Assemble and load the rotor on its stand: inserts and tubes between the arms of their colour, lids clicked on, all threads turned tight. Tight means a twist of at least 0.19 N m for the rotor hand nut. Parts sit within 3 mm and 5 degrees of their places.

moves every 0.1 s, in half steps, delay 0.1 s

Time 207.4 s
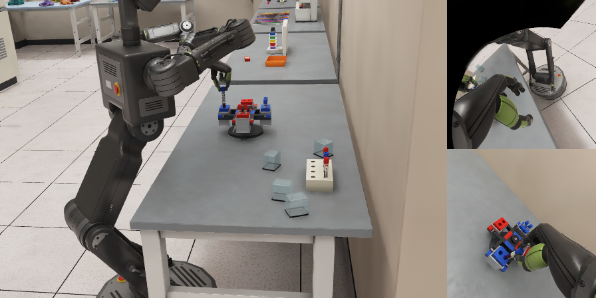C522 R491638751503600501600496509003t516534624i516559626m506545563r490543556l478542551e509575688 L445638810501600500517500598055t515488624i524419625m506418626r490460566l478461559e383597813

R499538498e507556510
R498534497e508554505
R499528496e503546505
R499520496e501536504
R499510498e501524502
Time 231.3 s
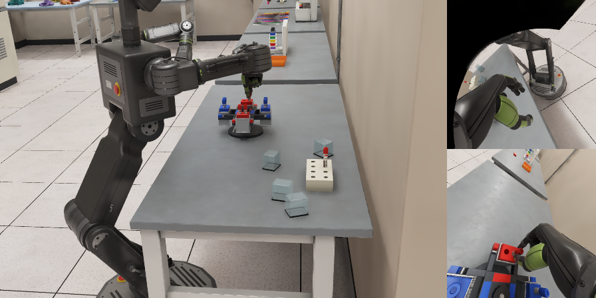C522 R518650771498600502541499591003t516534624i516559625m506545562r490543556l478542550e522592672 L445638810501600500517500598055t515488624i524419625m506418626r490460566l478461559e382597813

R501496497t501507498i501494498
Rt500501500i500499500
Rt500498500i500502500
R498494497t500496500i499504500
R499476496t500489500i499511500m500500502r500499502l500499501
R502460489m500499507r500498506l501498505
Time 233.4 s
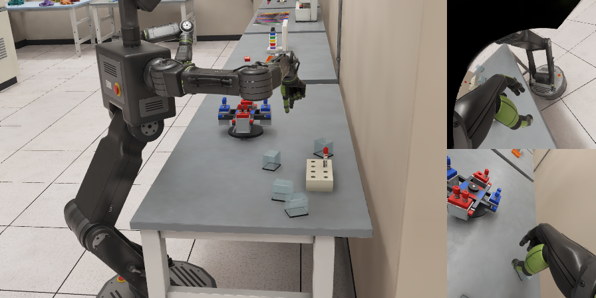C522 R552641688499600501542499591020t515522624i515572626m507544574r490540566l479539560e515592597 L445638809500600500517500598055t515488624i524419625m506418626r490460566l478461559e382597813

R544504381
R544506381
R543508383497502499500
R541512387
R538516397
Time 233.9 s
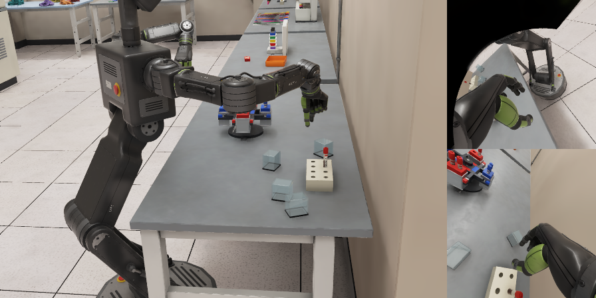C522 R565643655499600500543500590020t515522624i515572626m507544574r490540566l479539560e503596583 L445638809500600500517500598055t515488624i524419625m506418626r490460566l478461559e383597813

R532520410
R526524426
R518528450
R509528470
R503518486
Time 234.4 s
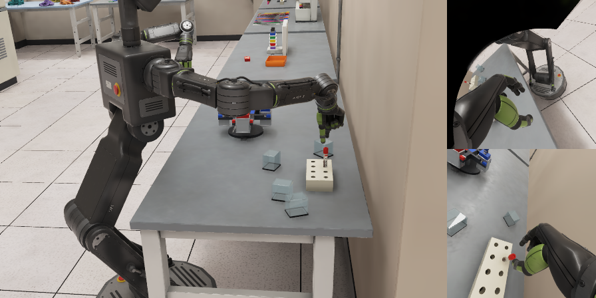C522 R573650635499600500543500590020t515522624i515572626m507544574r490540566l479539560e499597580 L445638809500600500517500598055t515488624i524419625m506418626r490460566l478461559e383597813

hold
hold
hold
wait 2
R497498502
R496498505
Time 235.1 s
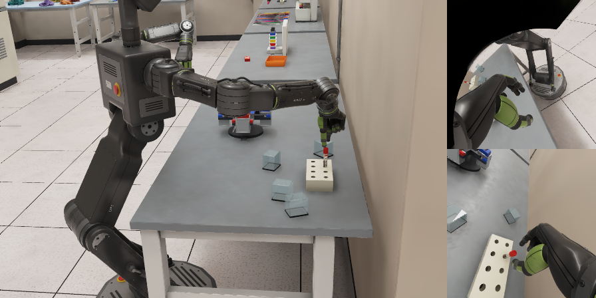C522 R573652634499600500543501590020t515522624i515572626m507544574r490540566l479539560e499597580 L445638809500600500517500598055t515488624i524419625m506418626r490460566l478461559e383597813

hold
hold
hold
R499508498t499505500i500494500
R500522500
R498532501t500504500i500494500
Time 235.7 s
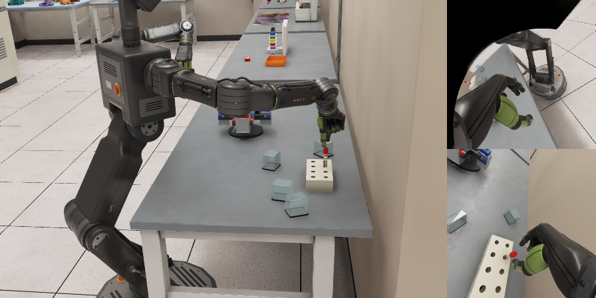C522 R573653635499600500543501590019t515523624i515571626m507544574r490540566l479539560e499597580 L445638809500600500517500598055t515488624i524419625m506418626r490460566l478461559e383597813

R498536501502500499500t500504500i500493500
R497524499t500504500i500494500
Rt500504500i501493500
R497498499t500504500i501493500
Rt500504500i501493500
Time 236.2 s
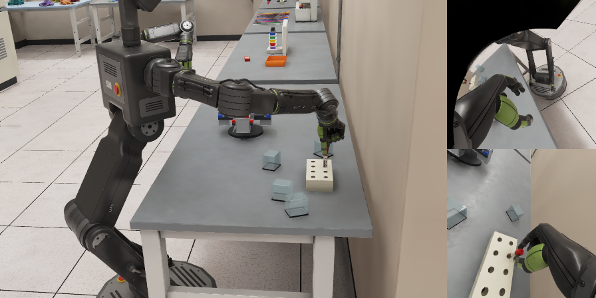C522 R574660635499600501543500590007t515530624i515560626m507544575r490540566l479539560e500598580 L445638809500600500517500598055t515488624i524419625m506418626r490460566l478461559e383597813

Rt500502499i500496498
Rt501508498i501492497m500500498r500500498l500501499
Rt501513496i502488495m500500497r500500497l500500497
Rt501514496i502488495m500500497l501500497
Rt501514496i502486495m500500497r500500497l501500497
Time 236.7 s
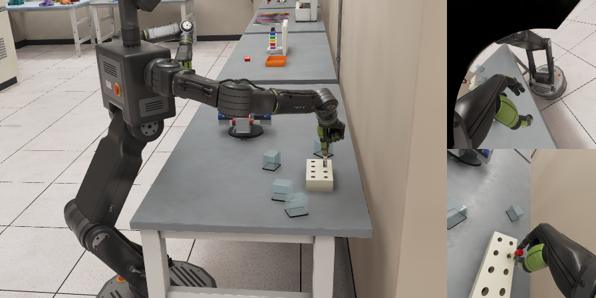C522 R574660635499600501543500590004t515531624i516557626m507544573r490540564l479539558e500598580 L445638809500600500517500598055t515488624i524419625m506418626r490460566l478461559e383597813

R498494501t502514496m500500497r500500497
R498478501m500500497l500500498
R498456501m500500497r500500497l500500498
R497434502
R496414505m500500497r499501497l500501498
